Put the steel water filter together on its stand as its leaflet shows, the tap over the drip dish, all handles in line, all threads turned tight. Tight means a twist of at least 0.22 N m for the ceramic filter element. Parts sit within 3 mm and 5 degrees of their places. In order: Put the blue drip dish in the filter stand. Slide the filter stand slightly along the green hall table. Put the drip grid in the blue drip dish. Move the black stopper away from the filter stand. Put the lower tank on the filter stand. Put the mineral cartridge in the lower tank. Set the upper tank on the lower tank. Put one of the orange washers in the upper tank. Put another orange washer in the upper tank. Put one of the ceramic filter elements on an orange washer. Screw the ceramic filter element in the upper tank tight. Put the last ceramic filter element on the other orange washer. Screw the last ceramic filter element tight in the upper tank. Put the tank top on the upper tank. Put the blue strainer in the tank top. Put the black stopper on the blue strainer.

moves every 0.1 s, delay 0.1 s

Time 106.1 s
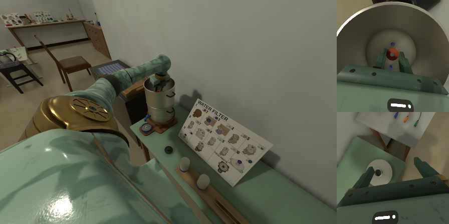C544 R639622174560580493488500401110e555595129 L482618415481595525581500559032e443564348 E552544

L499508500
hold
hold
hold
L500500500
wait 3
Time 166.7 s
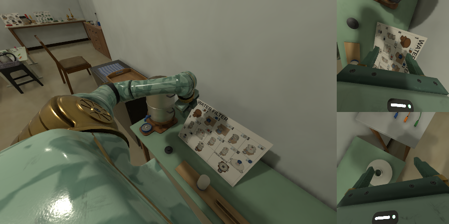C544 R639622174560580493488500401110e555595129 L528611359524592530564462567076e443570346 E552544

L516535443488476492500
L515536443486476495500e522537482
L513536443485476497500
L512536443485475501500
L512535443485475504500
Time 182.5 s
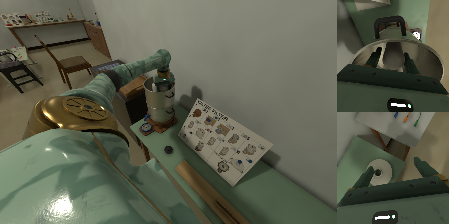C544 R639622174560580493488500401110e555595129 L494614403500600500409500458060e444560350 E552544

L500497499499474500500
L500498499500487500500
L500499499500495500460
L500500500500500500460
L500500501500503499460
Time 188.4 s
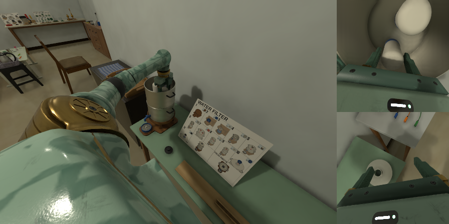C544 R639622174560580493488500401110e555595129 L494614403500600500557500582060e447566349 E552544

L500500499499444499500
L499499499499444499500
L499499500499445500500
L500500500499444500500
L500500500499444499500
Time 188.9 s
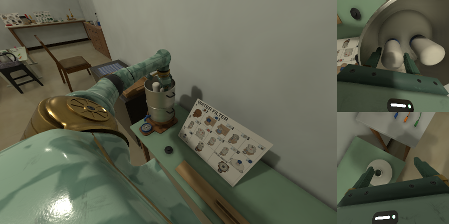C544 R639622174560580493488500401110e555595129 L494614403500600500457500591060e446563349 E552544

L500499500500444499500
L500499500500444500500
L500500499499444500500
L500500499499447499500
L500498499500459499500
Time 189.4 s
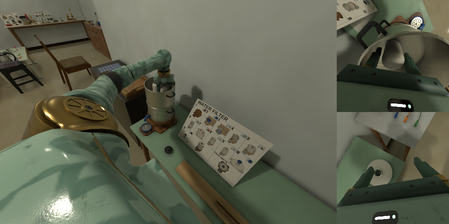C544 R639622174560580493488500401110e555595129 L494614403499600500400499509060e445561350 E552544

L499497499500474499500
L499498499500487500500
L500499500500495500460
L501499500500499500460
L500499500500503500460
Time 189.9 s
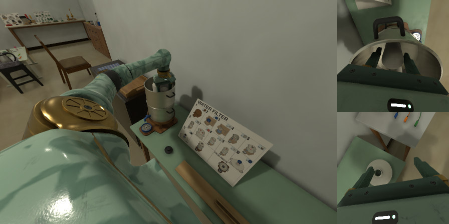C544 R639622174560580493488500401110e555595129 L494614403500600500407500464049e444560350 E552544

L501501501500510500490
L501503502500518500490
L501503503500534500490
L501503503500549500500
L501503502501555500500
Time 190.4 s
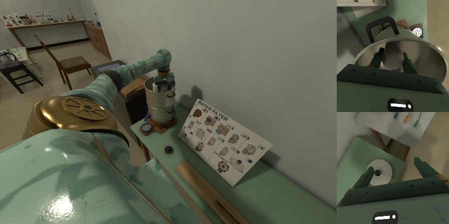C544 R639622174560580493488500401110e555595130 L494614404500600500400500492048e445561351 E552544

L500503502501557500500
L501503502501557500500
L501503502502557500500
L501503502502557500500e502509498
L501503502502557501500
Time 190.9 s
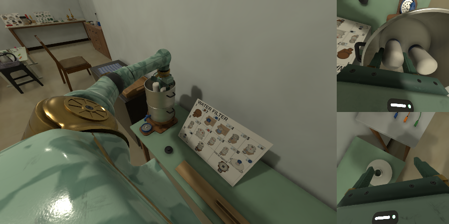C544 R639622174560580493488500401110e555595130 L494614404500600499442501582048e446562350 E552544

L501503502502557501500
L501503502502557500500
L501503502502557500500
L501503502502557500500
L501502502503557500500
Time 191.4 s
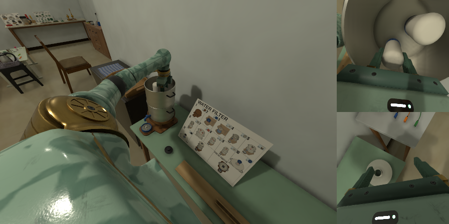C544 R639622174560580493488500401110e555595130 L494614404500600498542502591048e448565350 E552544

L501502502503557500500
L501502502503557499500
L501502502502556499500
L501502502502557499500
L501502502502557499500
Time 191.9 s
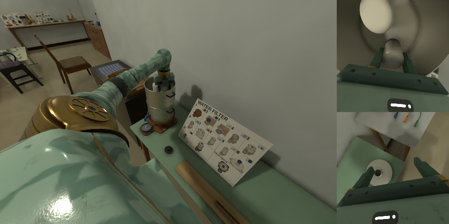C544 R639622174560580493488500401110e555595130 L494614404499600498600501509048e449567349 E552544

L501502502502557499500
L501502502502557499500e501509496
L501502502502557499500
L501502502501553499500
L501502502501533499500
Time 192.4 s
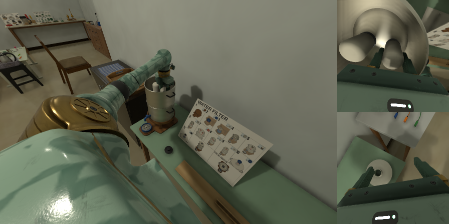C544 R639622174560580493488500401110e555595130 L494614404499600499558500418048e450570348 E552544

L501502502501512499500
hold
L501502502501501499500
hold
L500500501500500500500
hold
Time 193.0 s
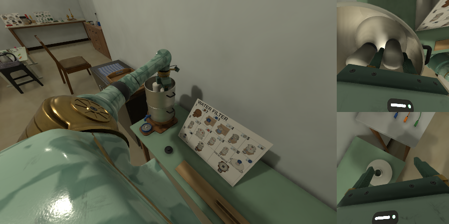C544 R639622174560580493488500401110e555595130 L494614404499600499531500405048e450571348 E552544

hold
hold
L500500500
hold
hold
hold
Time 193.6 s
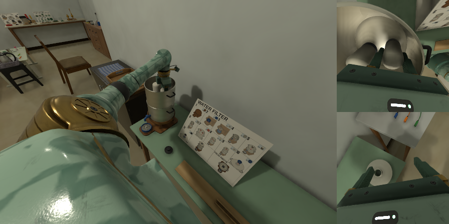C544 R639622174560580493488500401110e555595129 L494614403499600499531500405048e450570348 E552544

L500500500500500500512
L500501501
L500501502501496499500
L500501501501477499500
L500500500500457499500
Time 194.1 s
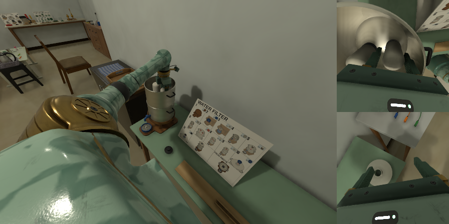C544 R639622174560580493488500401110e555595129 L494614404500600500537500407060e450571348 E552544

L500499500499448499500
L499499500499446500500
L500500500500446500500
L500500500500446499500
L500499500499446499500
